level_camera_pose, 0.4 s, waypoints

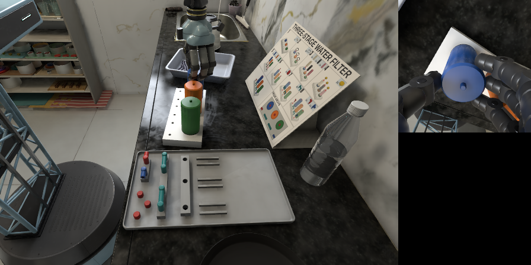R 1 375 714, 1 100 0, 44 -1 -90, 54, tips 0 -41 176, 30 21 178, 0 36 178, -30 21 178. Base. Camera 516, 2 69 72, 100 -3 0
R500594429501600500544499410054t500500500i500500500m500500500r500500500 B500500500

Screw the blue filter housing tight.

R500594429501600499467499405039t500515497i500492497m500493498r500494498
